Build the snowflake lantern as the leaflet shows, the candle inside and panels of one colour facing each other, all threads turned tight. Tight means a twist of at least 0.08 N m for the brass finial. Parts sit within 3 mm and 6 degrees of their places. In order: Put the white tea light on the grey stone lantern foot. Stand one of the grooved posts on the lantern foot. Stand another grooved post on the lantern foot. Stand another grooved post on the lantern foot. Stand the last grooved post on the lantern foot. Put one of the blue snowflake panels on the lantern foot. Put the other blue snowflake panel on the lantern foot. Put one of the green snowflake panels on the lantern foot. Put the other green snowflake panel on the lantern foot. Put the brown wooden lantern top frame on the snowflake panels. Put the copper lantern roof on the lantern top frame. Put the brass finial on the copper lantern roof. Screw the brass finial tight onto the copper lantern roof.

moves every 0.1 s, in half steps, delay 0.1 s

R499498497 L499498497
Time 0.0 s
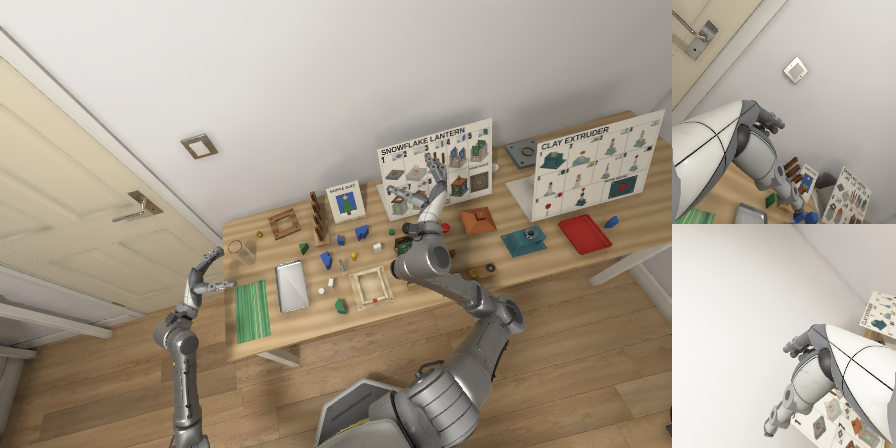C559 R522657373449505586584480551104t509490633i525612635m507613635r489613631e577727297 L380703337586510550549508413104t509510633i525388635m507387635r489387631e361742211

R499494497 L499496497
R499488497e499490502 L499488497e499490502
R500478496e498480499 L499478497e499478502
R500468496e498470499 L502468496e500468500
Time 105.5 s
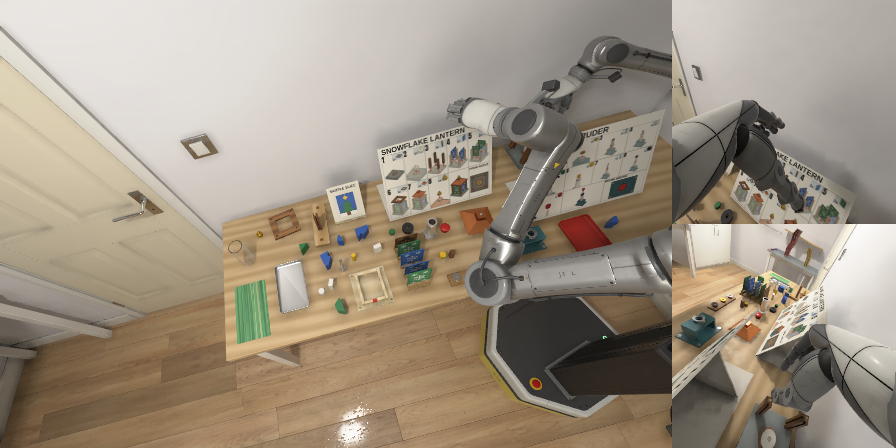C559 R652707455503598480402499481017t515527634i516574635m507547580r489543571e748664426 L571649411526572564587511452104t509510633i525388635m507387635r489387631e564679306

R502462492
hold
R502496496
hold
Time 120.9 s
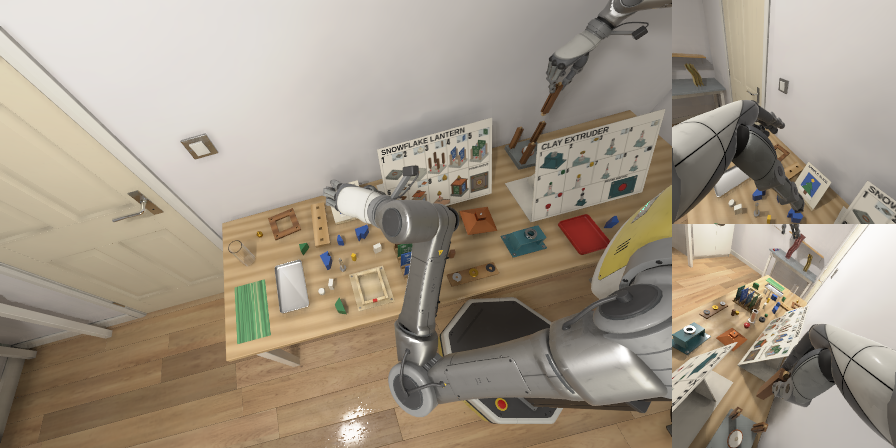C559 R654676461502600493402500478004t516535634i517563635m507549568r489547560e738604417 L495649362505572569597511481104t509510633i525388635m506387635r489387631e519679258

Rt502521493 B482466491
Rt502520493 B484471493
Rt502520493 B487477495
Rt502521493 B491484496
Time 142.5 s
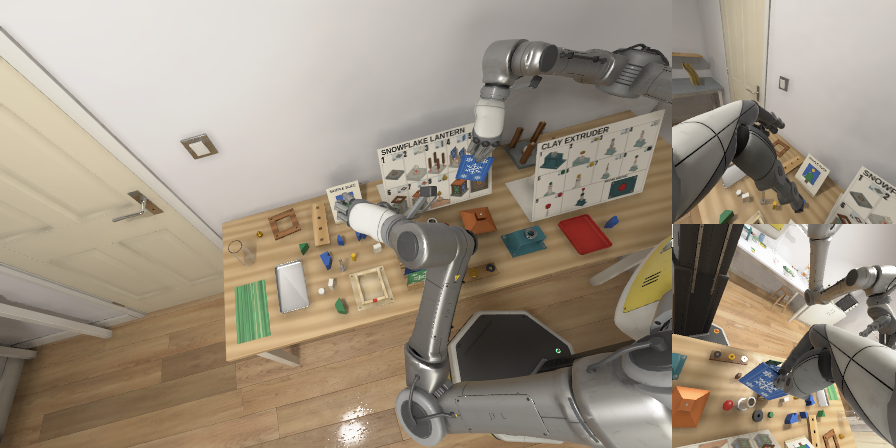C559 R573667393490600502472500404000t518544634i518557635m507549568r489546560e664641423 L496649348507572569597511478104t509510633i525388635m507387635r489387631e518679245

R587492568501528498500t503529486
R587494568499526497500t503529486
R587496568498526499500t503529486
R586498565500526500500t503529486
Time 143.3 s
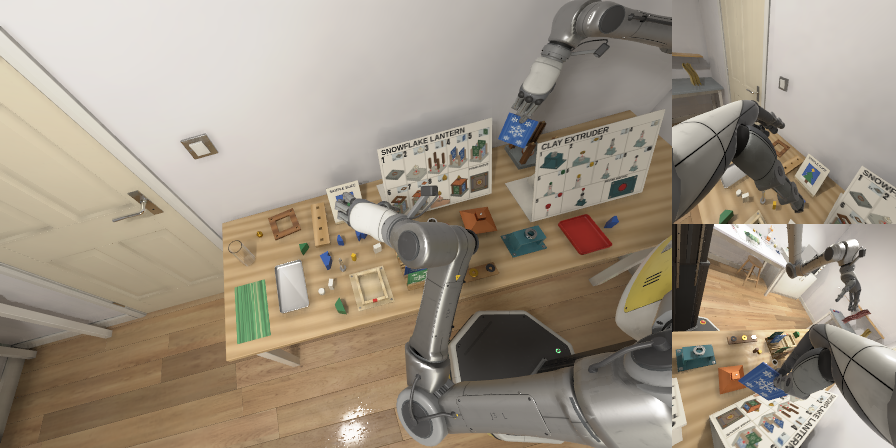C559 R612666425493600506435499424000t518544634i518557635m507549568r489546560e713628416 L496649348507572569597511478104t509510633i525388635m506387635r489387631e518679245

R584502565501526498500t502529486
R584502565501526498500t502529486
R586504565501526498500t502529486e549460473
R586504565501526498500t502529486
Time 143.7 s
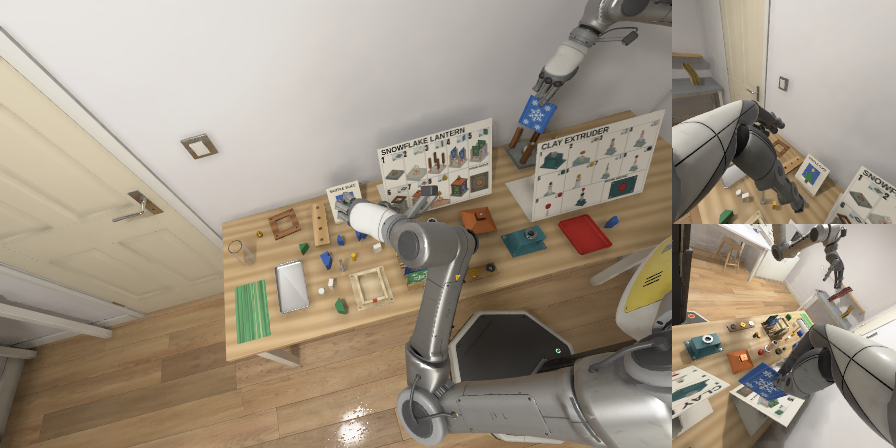C559 R628666438494600507423500437000t518544634i518557635m507549568r489546560e724622411 L496649348507572569597511478104t509510633i525388635m507387635r489387631e518679245

R584506565501526498500t502529486
R584508565501528498500t502529486
R583512566503528499500t502529486
R582514564503526499500t502529486
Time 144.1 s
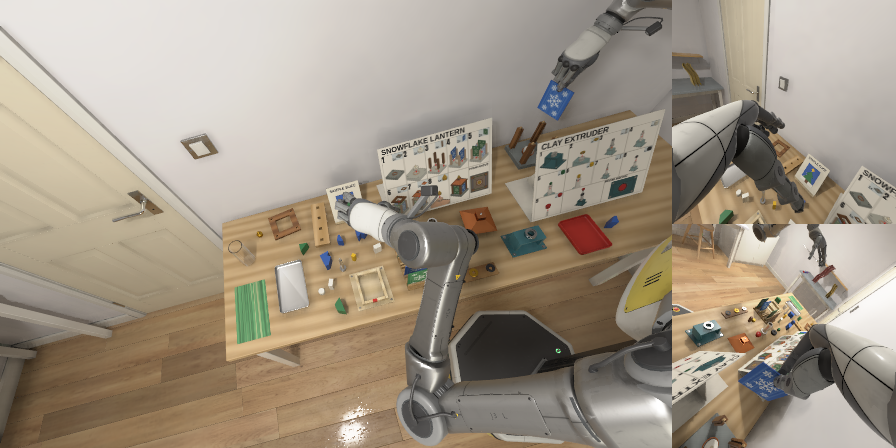C559 R646668453496600507412500453000t518544634i518557635m507549568r489546560e733615405 L496649348507572569597511478104t509510633i525388635m506387635r489387631e518679245

R582520564501526498500t502529486e512496490
R580526563501526498500t502529486
R571542556501522498500t502529486
R557564542501518498500t502529486
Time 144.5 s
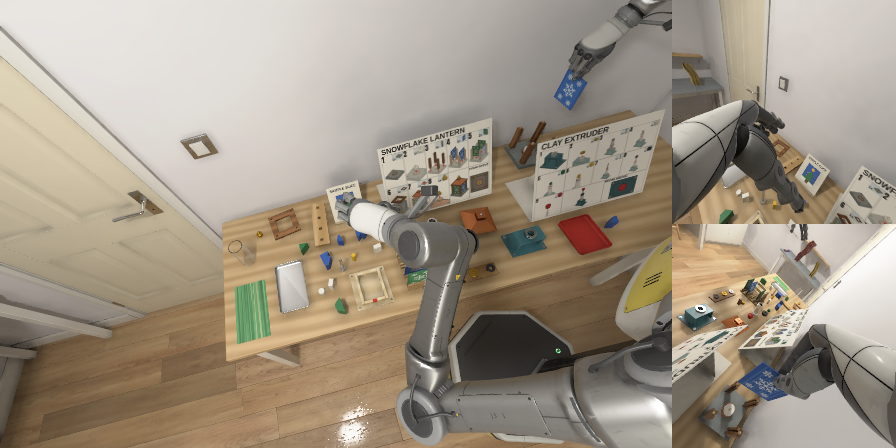C559 R664673467497600508404500471000t518544634i518557635m507549568r489546560e737614402 L496649348507572569597511478104t509510633i525388635m506387635r489387631e518679245

R536584527501512498500t502529486
R515598510t502529486
R501602498t502529486e481562502
R496592496t502529486e481552502
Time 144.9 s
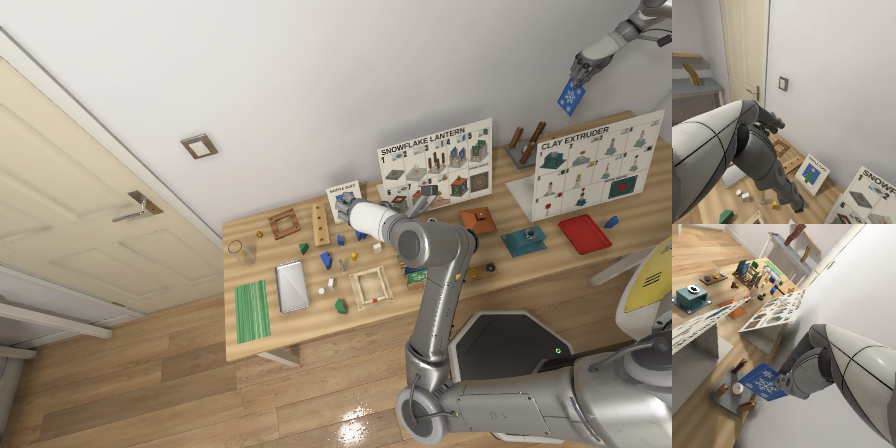C559 R673693474498600508402500480000t518544634i518557635m507549568r489546560e734628401 L496649348507572569597511478104t509510633i525388635m507387635r489387631e518679245

R496574494t502529486
R498552495t502529486
R499528497t502529486
Rt502529486
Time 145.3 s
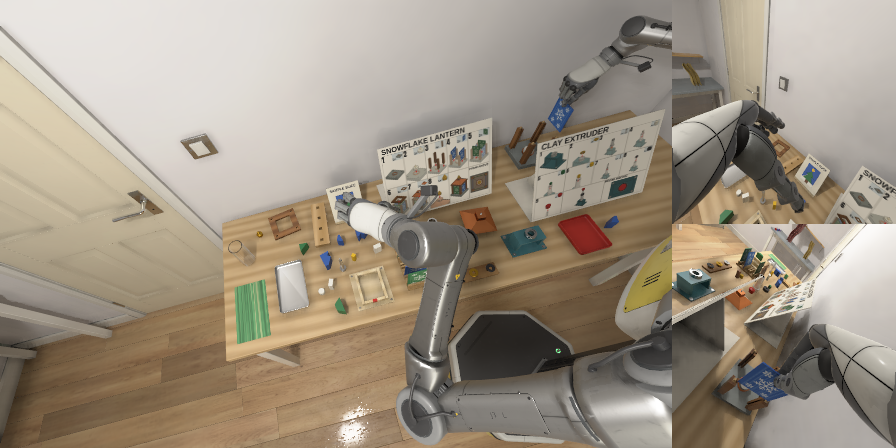C559 R673706474498600508402500480000t518544634i518557635m507549568r489546560e732635402 L496649348507572569597511478104t509510633i525388635m506387635r489387631e518679245

Rt502529486
R500496496t502529486
Rt502529486
Rt502529486
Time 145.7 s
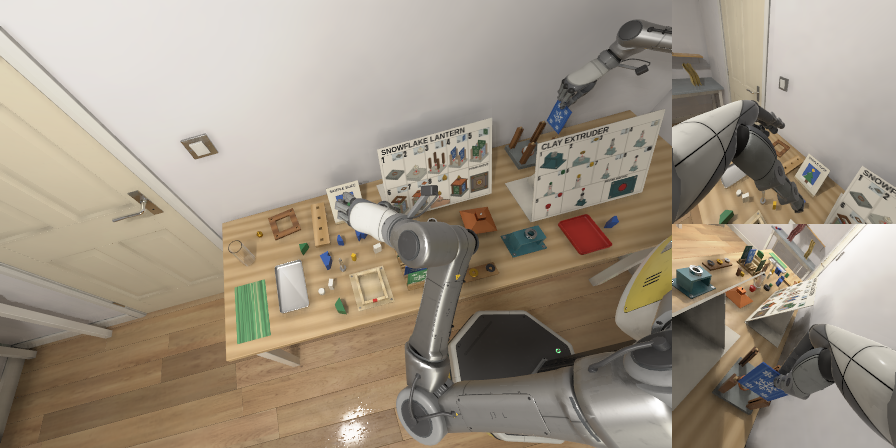C559 R673708474499600508402500480000t518544634i518557635m507549568r489546560e732636401 L496649348507572569597511478104t509510633i525388635m506387635r489387631e518679245

Rt502529486
R496496494t502529486
Rt502529486
Rt502529486
Rt502529486
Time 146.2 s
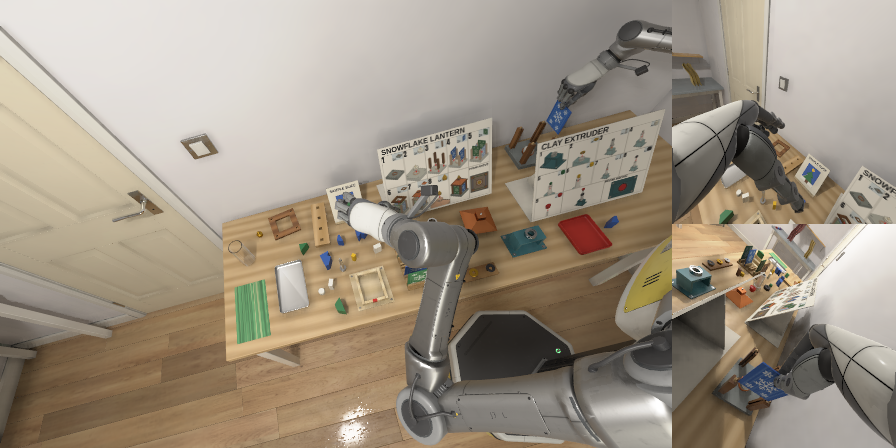C559 R672708474499600509402500480000t518544634i518557635m507549568r489546560e732635401 L496649348507572569597511478104t509510633i525388635m506387635r489387631e518679245

Rt502529486
R499498497t502529486
R499502497500500504500t502529486
R498506499499500506500t502529486
R499510497498500504500t502529486
R501510498t502529486
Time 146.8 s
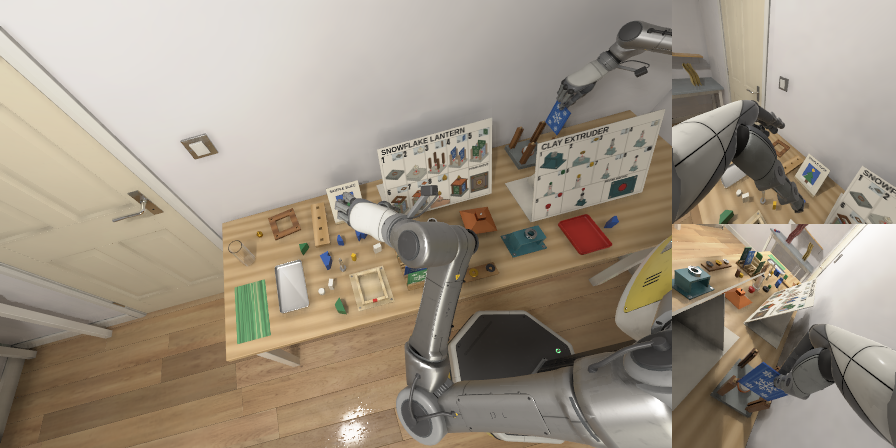C559 R672709474496600508402498480000t518544634i518557635m507549568r489546560e731637401 L496649348507572569597511478104t509510633i525388635m506387635r489387631e518679245

Rt502529486
R500500496t502529486
Rt502529486
Rt502529486
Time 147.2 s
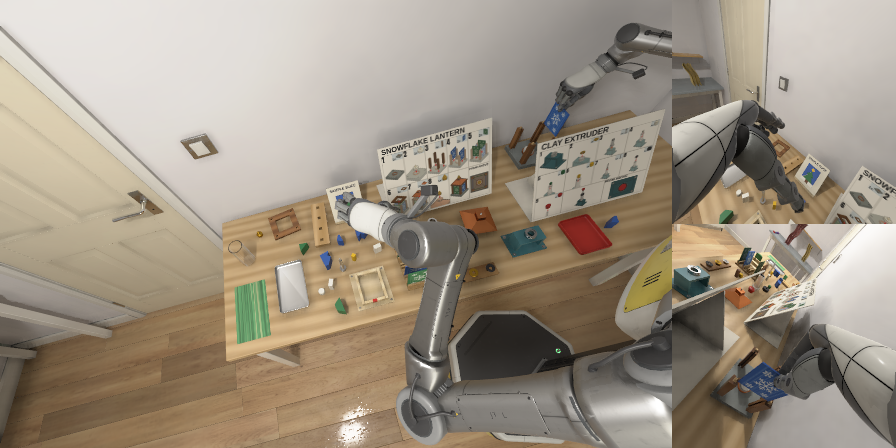C559 R672711474496600507402497480000t518544634i518557635m507549568r489546560e731638401 L496649348507572569597511478104t509510633i525388635m506387635r489387631e518679245

Rt502529486
Rt502529486
Rt502529486
R502498496t502529486
R502500496t502529486
Rt502529486
R499500497t502529486
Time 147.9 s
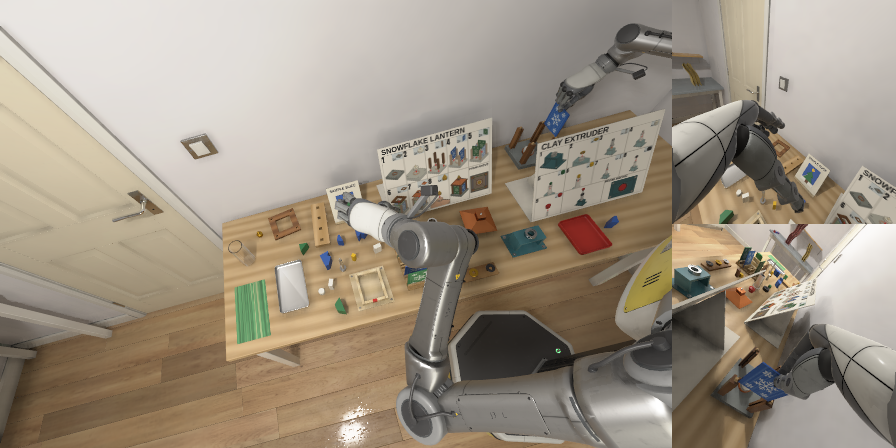C559 R672711474496600507402497480000t518544634i518557635m507549568r489546560e731639401 L496649348507572569597511478104t509510633i525388635m507387635r489387631e518679245

Rt502529486
R499500497t502529486
R500500496t502529486
R500502496t501529486
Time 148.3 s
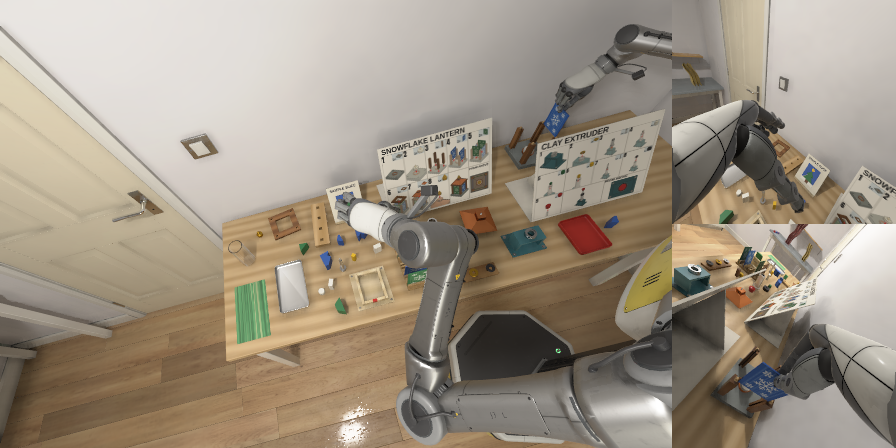C559 R672712474496600507402497480000t518544634i518557635m507549568r489546560e730639401 L496649348507572569597511478104t509510633i525388635m507387635r489387631e518679245

Rt501529486
R499500497t501529486
Rt501529486
Rt501529486
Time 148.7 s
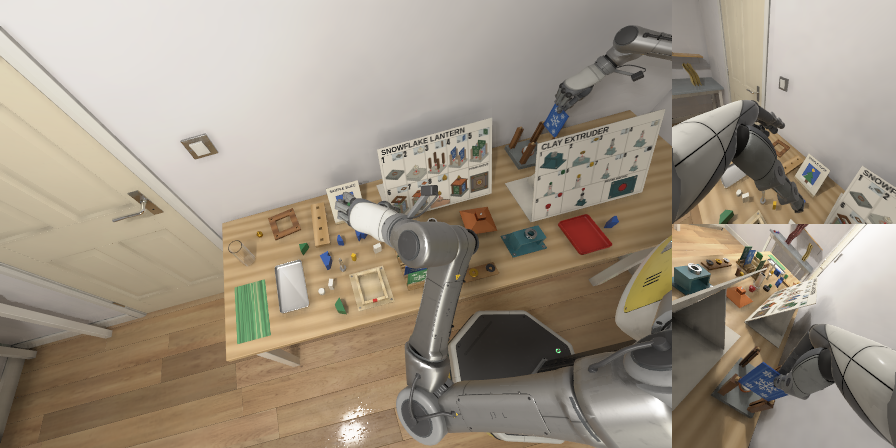C559 R672713474496600508402497480000t518544634i518557635m507549568r489546560e730639401 L496649348507572569597511478104t509510633i525388635m506387635r489387631e518679245

Rt501529486
Rt501529486
Rt501529486
R500506496t501529486
R500518496t501529486
R500528496t501529486
R499530497t501529486
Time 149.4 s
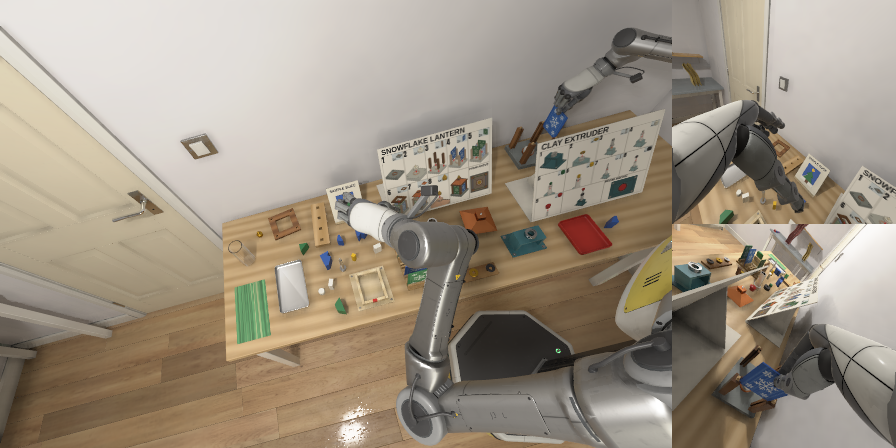C559 R672715474496600507402497480000t518544634i518557635m507549568r489546560e730641401 L496649348507572569597511478104t509510633i525388635m506387635r489387631e518679245

R501532498t501529486
R499534497t501529486
R499534497t501529486
R500534496t501529486
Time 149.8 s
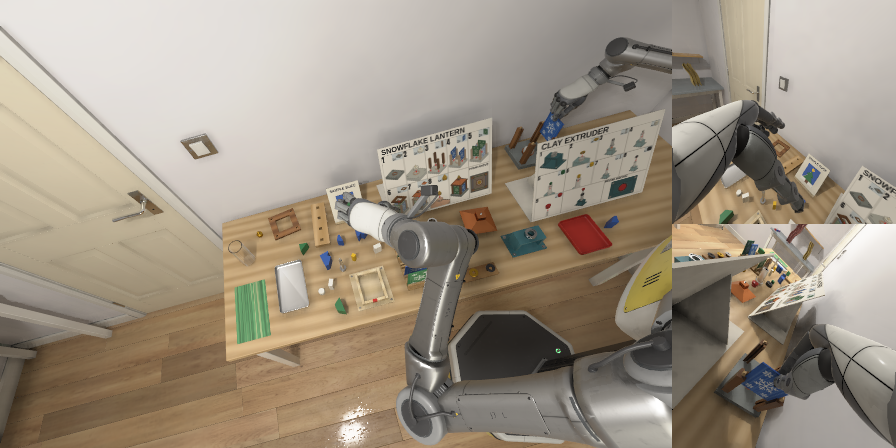C559 R672722474496600507402497480000t518544634i518557635m507549568r489546560e727646401 L496649348507572569597511478104t509510633i525388635m506387635r489387631e518679245

R502534496t501529486
R499534497t501529486
R499534497t501529486
R499534497t501529486
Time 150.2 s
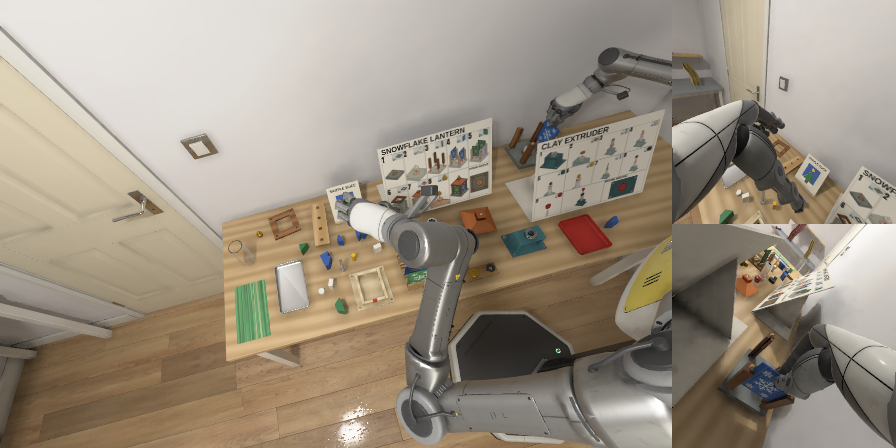C559 R672731474496600507402497480000t518544634i518557635m507549568r489546560e722652401 L496649348507572569597511478104t509510633i525388635m507387635r489387631e518679245

R500530496t501529486
R500522496t501529486
R500510496t501529486
R499500497t501529486
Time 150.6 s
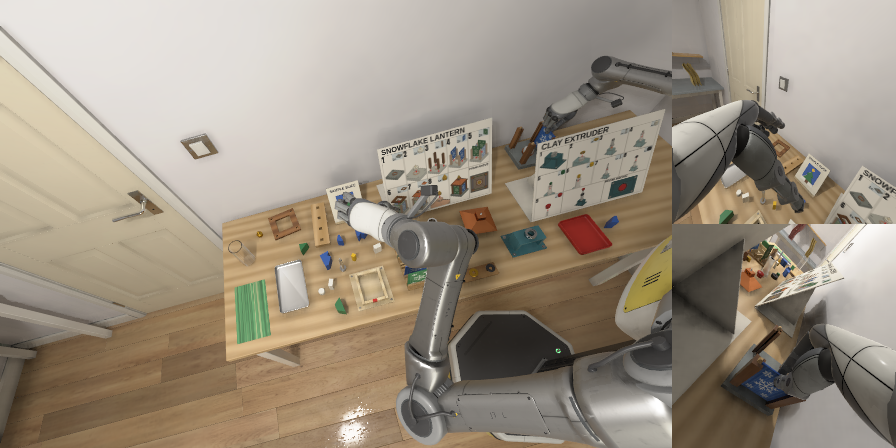C559 R672738474496600507402497480000t518544634i518557635m507549568r489546560e720655401 L496649348507572569597511478104t509510633i525388635m506387635r489387631e518679245

Rt501529486
R501498498t501529486
Rt501529486
Rt501529486
Rt500523490i504477489
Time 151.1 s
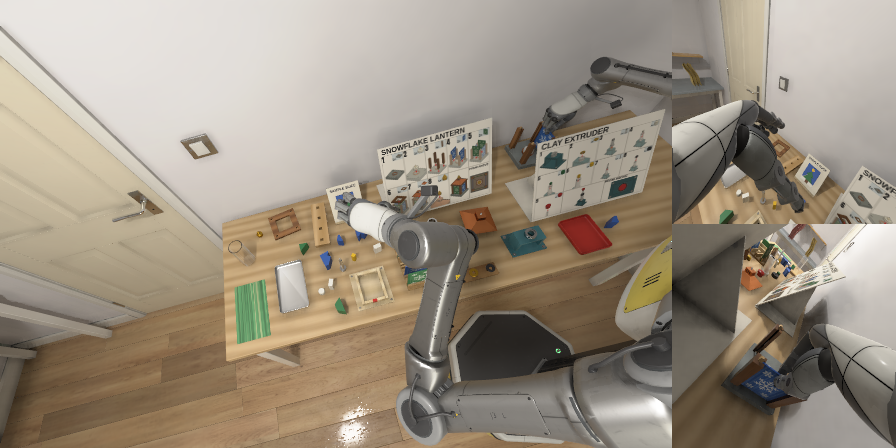C559 R672738474496600508402497480000t518544634i518557635m507549568r489546560e719655401 L496649348507572569597511478104t509510633i525388635m506387635r489387631e518679245

Rt500509497i502491497
Rt500499500i499500500
Ri499500500
Rt500499500i499500500
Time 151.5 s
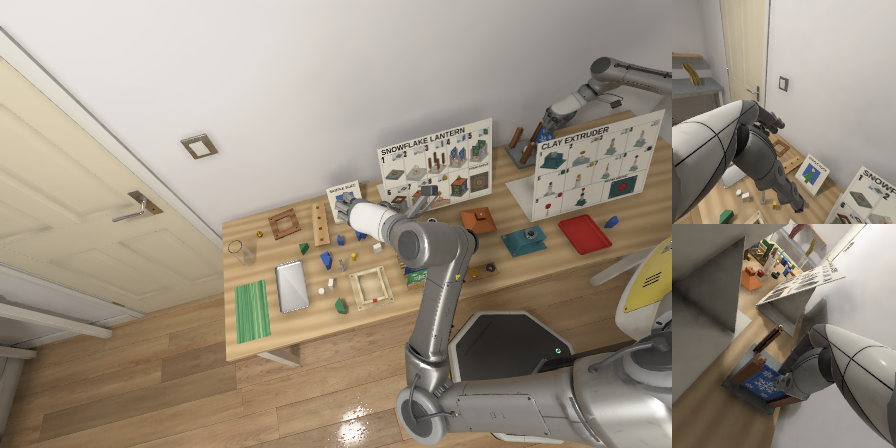C559 R672738474496600508402497480000t517543634i518559636m507549568r489546560e719655401 L496649348507572569597511478104t509510633i525388635m507387635r489387631e518679245

Ri500501499
Rt500498499i500502499
Rt499495499i499506499m500500502r500499503
Rt499493500i499507500m500497505r500499506
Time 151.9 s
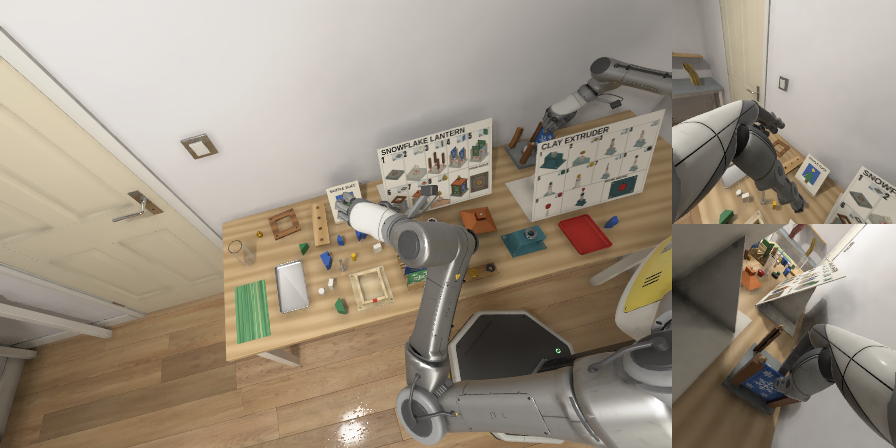C559 R672738474496600507402497480000t517541634i518560635m507549568r489546560e719655401 L496649348507572569597511478104t509510633i525388635m507387635r489387631e518679245

Rt499496501i499504501m500500506r500499507
Rm500498505r500499506
Rm500500507r500499505
Rr500499504
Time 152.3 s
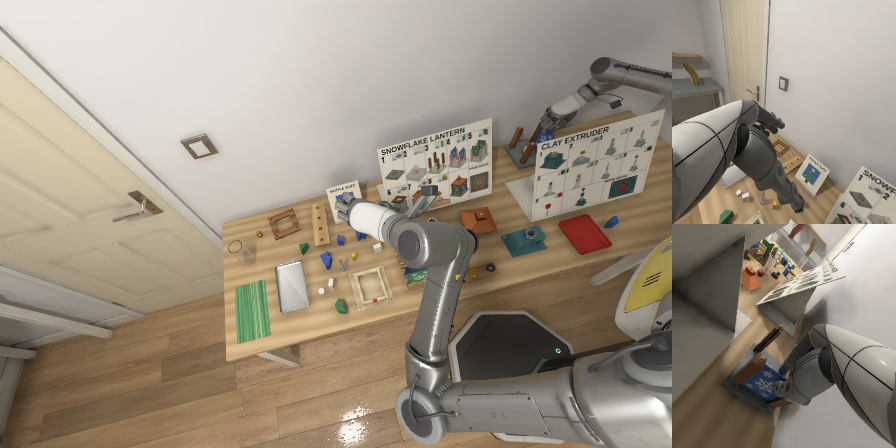C559 R672738474496600508402497480004t516536634i517566636m507547574r489544568e719655401 L496649348507572569597511478104t509510633i525388635m506387635r489387631e518679245

Rm500501504
Rm500501502
R500494496
R500474496e511482501
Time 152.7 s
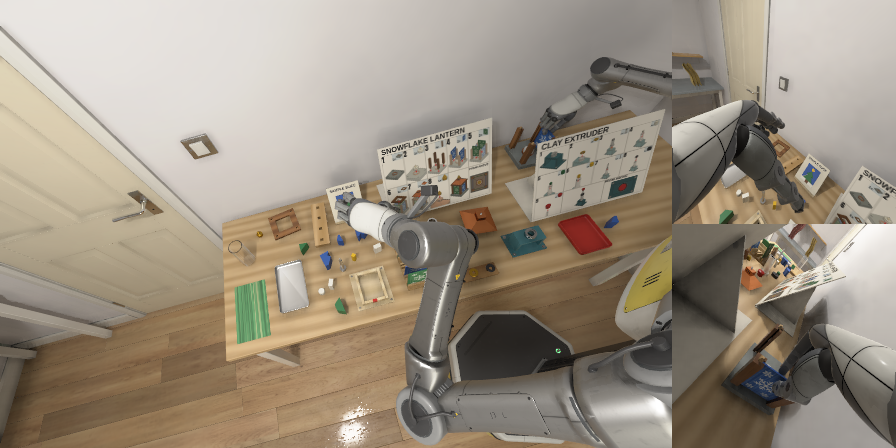C559 R672738474496600508402497480004t516536634i517565636m507547580r489544571e719655401 L496649348507572569597511478104t509510633i525388635m506387635r489387631e518679245

R496450494e522470500
R476440481502494501500e525468499
R451446464500486500500
R426462452500480500500
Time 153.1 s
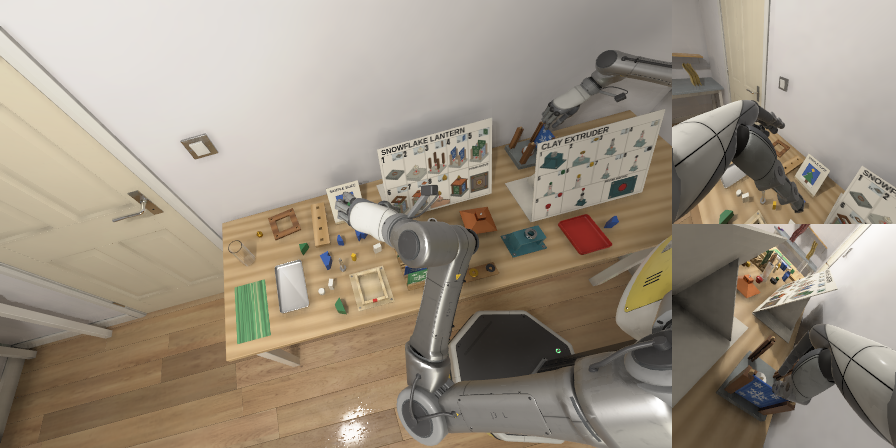C559 R669729471496600508403498477004t516536634i517565636m507547580r489544571e724649401 L496649348507572569597511478104t509510633i525388635m507387635r489387631e518679245

R409478445500476500500
R402488442500474500500
R402488442499472502500
R404488441499474502500
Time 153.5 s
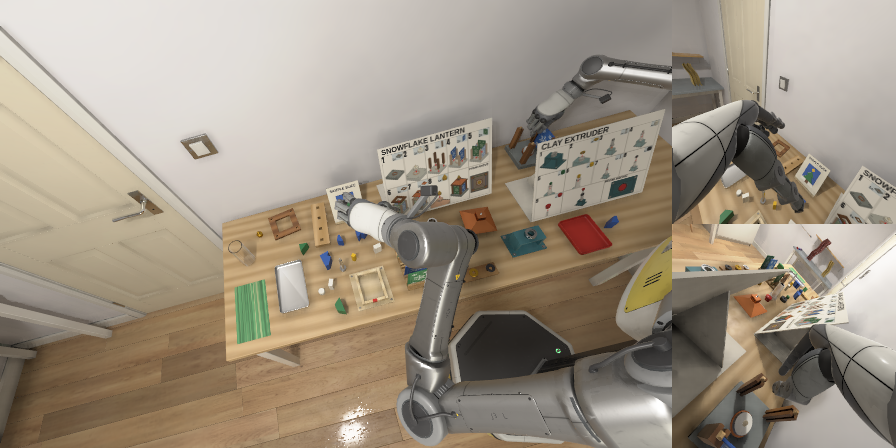C559 R649724460495600508408499460004t516536634i517565636m507547580r489544571e723649402 L496649348507572569597511478104t509510633i525388635m507387635r489387631e518679245

R406486442500474500500
R404486441500474500500e453514521
R405486439500474500500
R406488437500474500500
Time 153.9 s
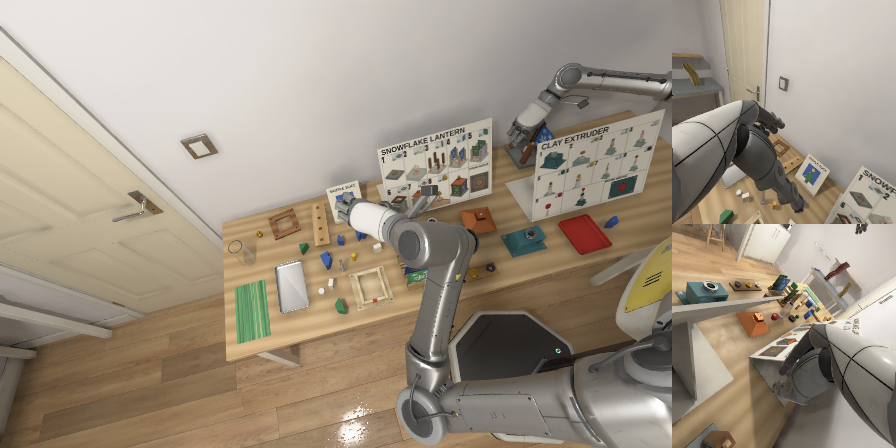C559 R629722448494600507418499443004t516536634i517565636m507547580r489544571e715652405 L496649348507572569597511478104t509510633i525388635m507387635r489387631e518679245

R407490435499474502500
R410492430499474502500
R414492430500474500500
R416492427500472500500
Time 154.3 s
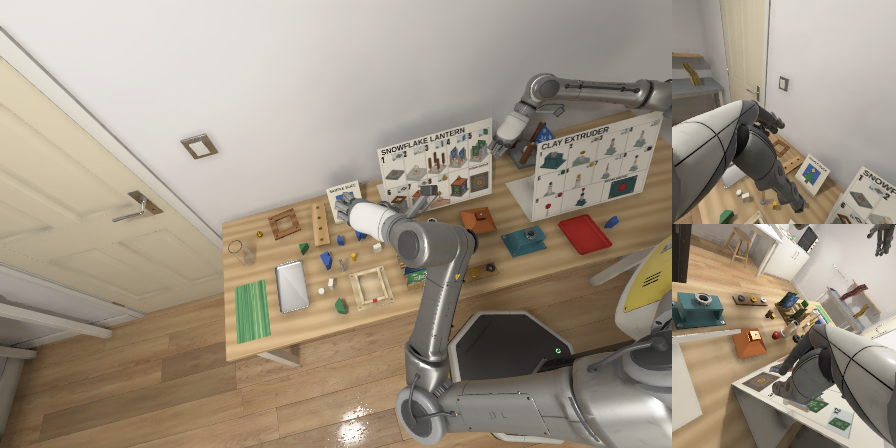C559 R609721434493600505430499428004t516536634i517565636m507547580r489544571e704657409 L496649348507572569597511478104t509510633i525388635m506387635r489387631e518679245

R417494425500472500500
R418496423500474500500
R421496422500474500500
R421496420500474500500
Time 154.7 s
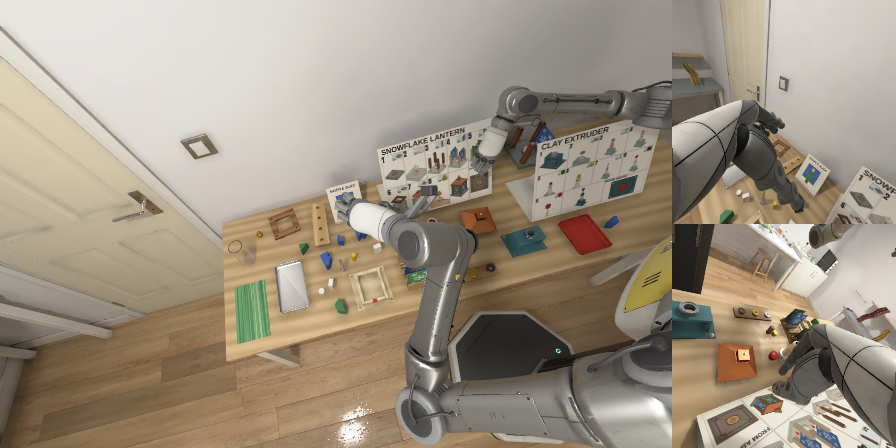C559 R591720419492600504446499416004t516536634i517565636m507547580r489544571e689661410 L496649348507572569597511478104t509510633i525388635m506387635r489387631e518679245

R422498418500474500500
R424498415499474502500
R426500416499474502500
R429500415502474501500
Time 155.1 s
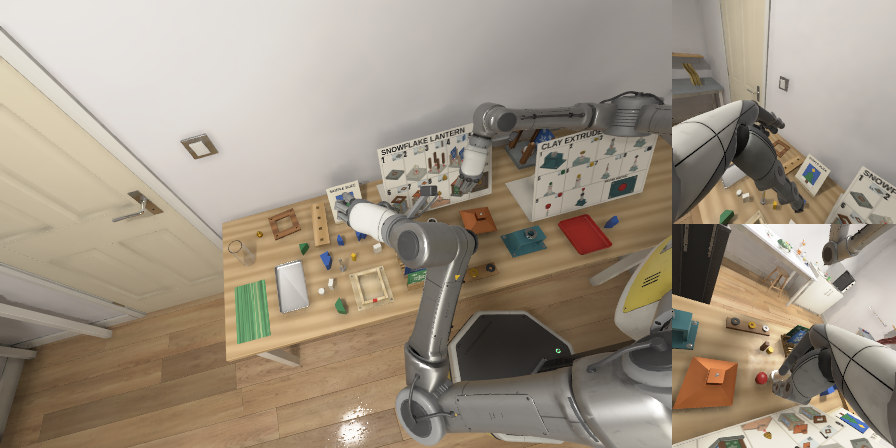C559 R574720401491600502464499407004t516536634i517565636m507547580r489544571e672665410 L496649348507572569597511478104t509510633i525388635m506387635r489387631e518679245

R429500413502472501500
R429500413500474500500
R430500411500474500500
R433502410500474500500
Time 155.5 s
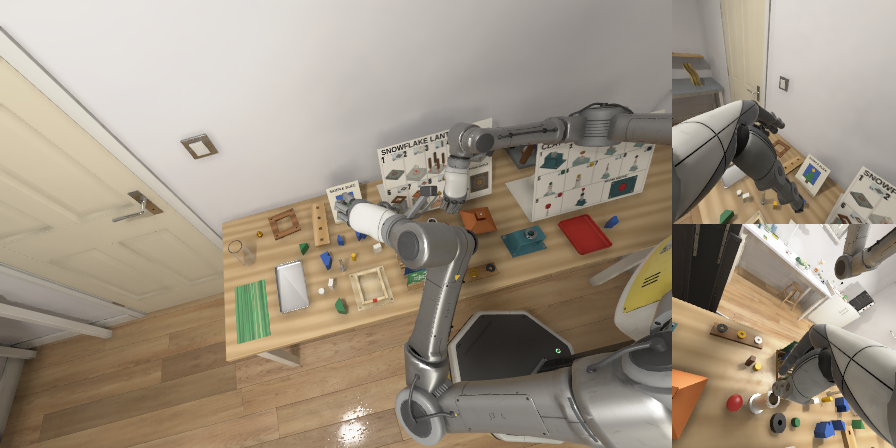C559 R559721383492600501483500401004t516536634i517565636m507547580r489544571e653668406 L496649348507572569597511478104t509510633i525388635m507387635r489387631e518679245

R435502411499474502500
R437502412501474503500
R438502410502474501500
R439502411500476500500
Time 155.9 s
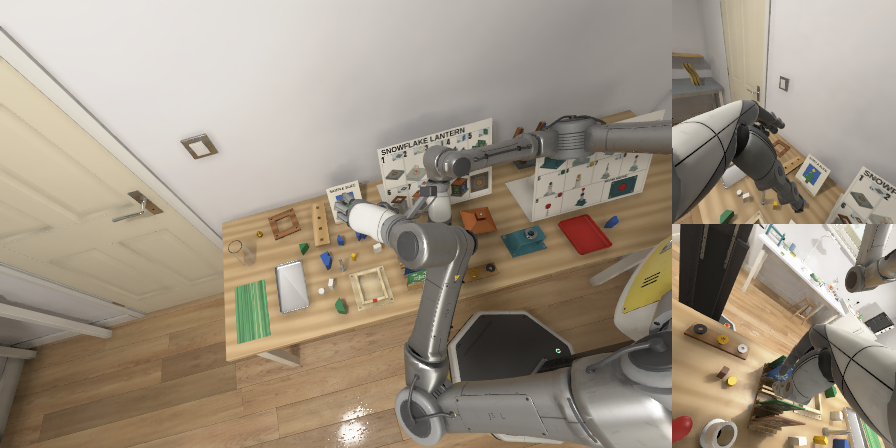C559 R544722364491600500503500400004t516536634i517565636m507547580r489544571e633668399 L496649348507572569597511478104t509510633i525388635m507387635r489387631e518679245

R442502415500476500500
R454502432501480503500
R469500451501486503500
R486498475
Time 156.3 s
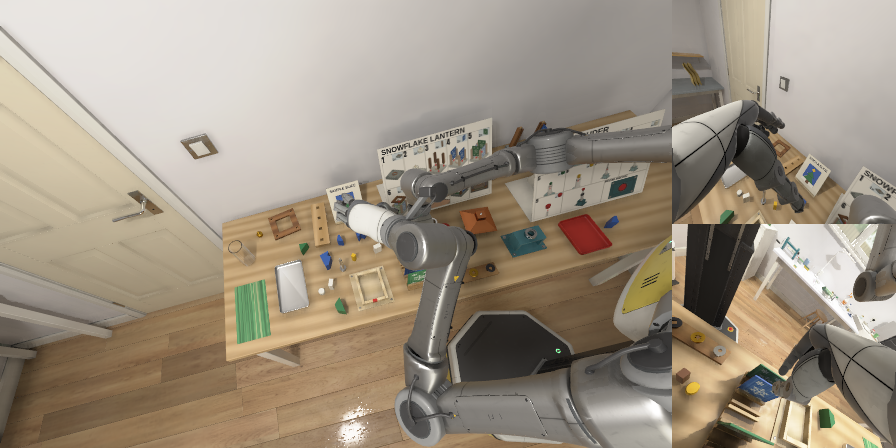C559 R532723348492600499519500402004t516536634i517565636m507547580r489544571e615665387 L495649348507572569597511478104t509510633i525388635m506387635r489387631e518679245

R497498492
hold
hold
hold
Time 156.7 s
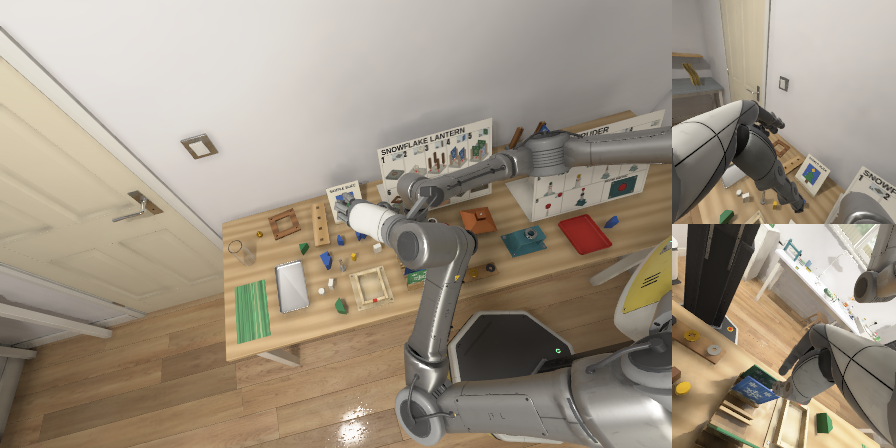C559 R531723346491600498520500402004t516536634i517565636m507547580r489544571e612665385 L496649348507572569597511478104t509510633i525388635m507387635r489387631e518679245

hold
R504498500
R506500501
hold
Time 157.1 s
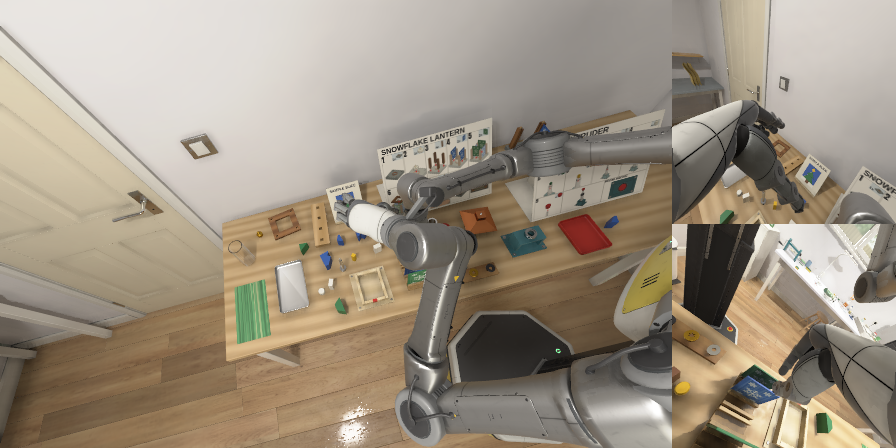C559 R531723346491600498520500402004t516536634i517565636m507547580r489544571e612665385 L496649348507572569597511478104t509510633i525388635m507387635r489387631e518679245

hold
hold
R500520500500498500500
R498542499
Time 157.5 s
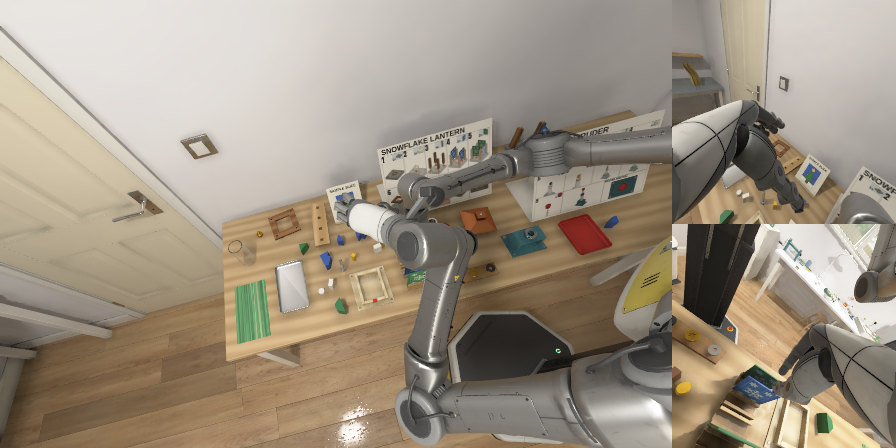C559 R531723346491600498520500402004t516536634i517565636m507547580r489544571e612665385 L496649348507572569597511478104t509510633i525388635m507387635r489387631e518679245

R497556496
R498558499
R500550500
R503536499
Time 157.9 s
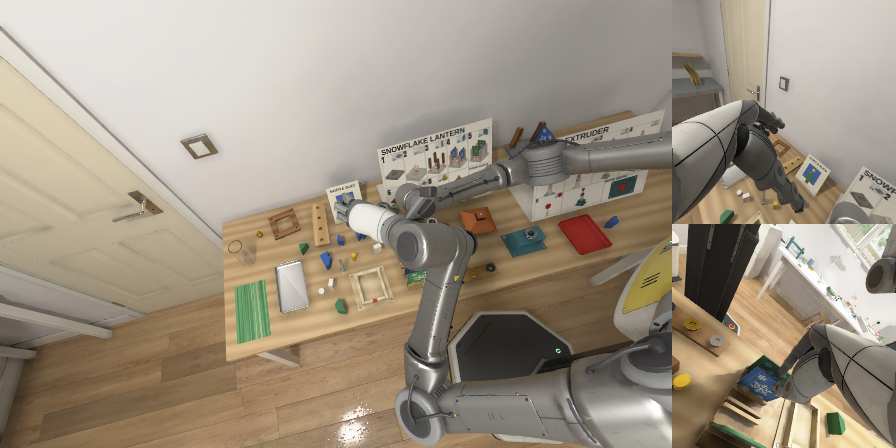C559 R530736346492600498521500402004t516536634i517565636m507547580r489544571e610667380 L496649348507572569597511478104t509510633i525388635m506387635r489387631e518679245

R503518499
R503504499
hold
Rt500502500i500498500
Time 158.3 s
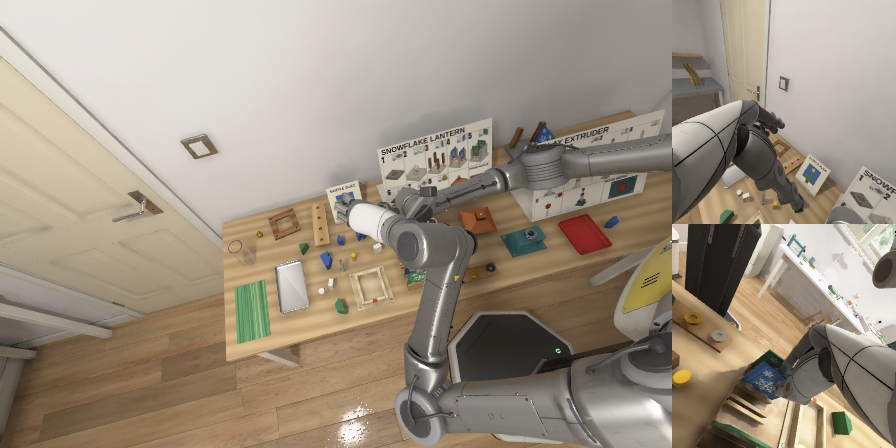C559 R530739346491600498521500402004t516536634i517565636m507547580r489544571e609668377 L496649348507572569597511478104t509510633i525388635m506387635r489387631e518679245

Rt501505500i501495500
Rt501505500i501495500
Rt501505500i501494500
Rt501505500i501494500
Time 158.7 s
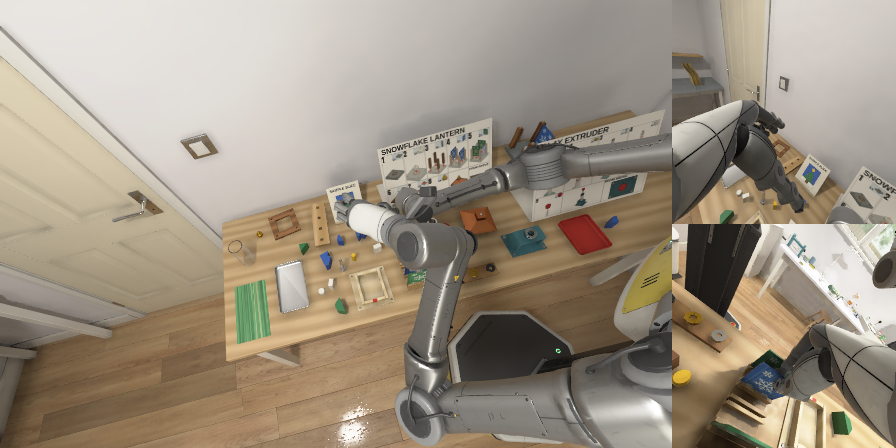C559 R530739346491600498521500402000t517541635i518560636m507547580r489544571e609668377 L496649348507572569597511478104t509510633i525388635m506387635r489387631e518679245

Rt501505500
Rt501506498i501493497
Rt502517493i503482492m500500497r500500497
Rt503527486i505472485
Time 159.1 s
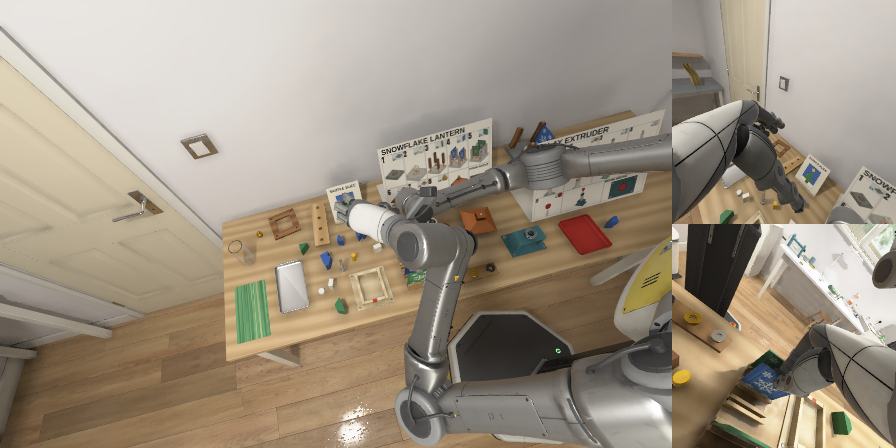C559 R530739346491600498521500402000t517543635i518558636m507547580r489544571e609668377 L496649348507572569597511478104t509510633i525388635m507387635r489387631e518679245

Rt503530485i505471484m500500496r500500497
Rt503529486i505470484m500500497r500500497
Rt503529486m500500497r500500497
Rt503529486m500500497r500500497
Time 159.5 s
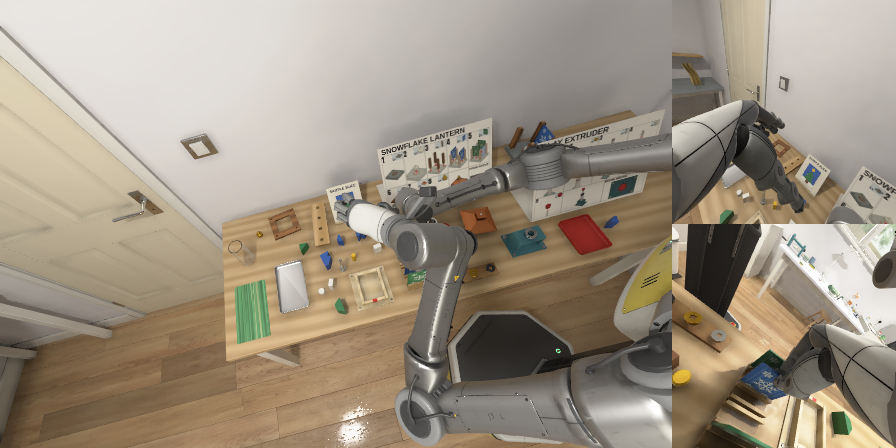C559 R530739346491600498521500402000t517544634i518557635m507547575r489544566e609668377 L496649348507572569597511478104t509510633i525388635m506387635r489387631e518679245

Rt504530486m500500497r500500497
Rt504530486m500500497r500501497
R503494499t504530486m500500497r500501497
R503480499t503529486m500500497
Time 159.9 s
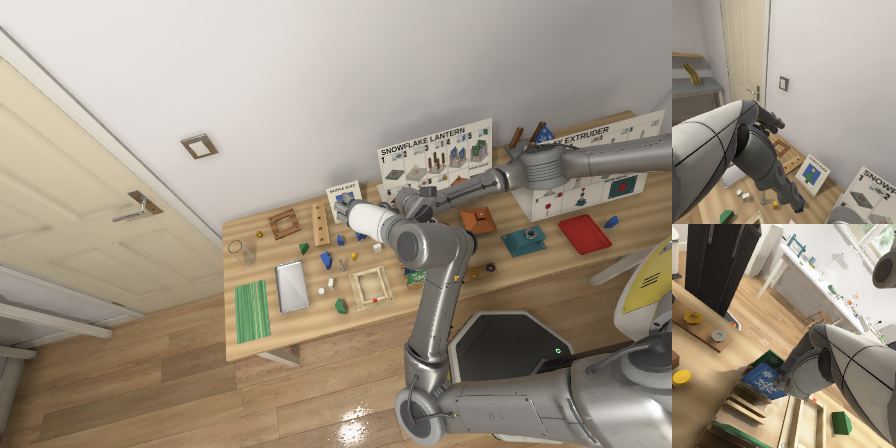C559 R530739346491600498521500402000t517544634i518557635m507548571r489545563e609668377 L496649348507572569597511478104t509510633i525388635m506387635r489387631e518679245

R504462502t503529486m500500497r500501498
R504440502t503529486m500501498
R503424499t503529486r499501499
R503412499t503529486m500501499r499501499e496470530
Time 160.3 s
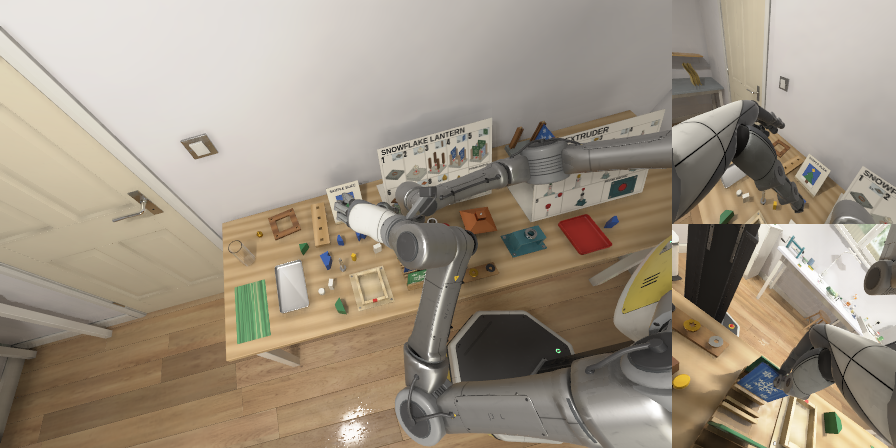C559 R530730346491600499521500402000t517544634i518557635m507548568r489546561e610667381 L496649348507572569597511478104t509510633i525388635m506387635r489387631e518679245

R503410499t503529486e492466530
R504426500t503529486
R504448500t503529486
R502472501t503529486
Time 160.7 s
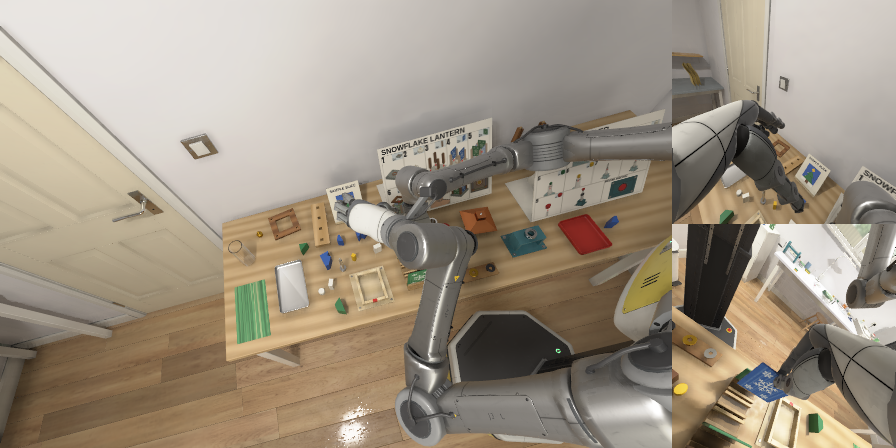C559 R530713346491600499521501402000t517544634i518557635m507549568r488546560e610661387 L496649348507572569597511478104t509510633i525388635m506387635r489387631e518679245

R503490499t503529486
Rt503529486
Rt503529486
Rt503529486
Rt503529486
R510488507500502500500t503529486
